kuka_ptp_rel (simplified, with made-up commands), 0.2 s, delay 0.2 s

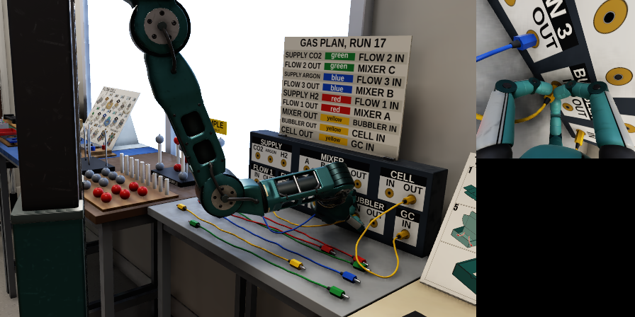R joints 3 15 86 47 -88 12, 604 114 51, 79 40 -47, 61 -64 47, 9, tips 0 -15 137, 5 3 132, -16 9 136. Torso joints 725. Base. Camera -50 -882 456, 31 93 -22, 95 -31 3

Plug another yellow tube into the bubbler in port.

PTP_REL {A1 0.47, A2 -2.39, A3 -0.09, A4 2.43, A5 5.24, A6 -4.33}
GRIP(16.8)
SET_thumb({thumb_x 0.0, thumb_y -2.2, thumb_z 0.2})
SET_index({index_x 0.9, index_y 1.0, index_z 0.0})
SET_middle({middle_x -1.7, middle_y 1.4, middle_z 0.1})
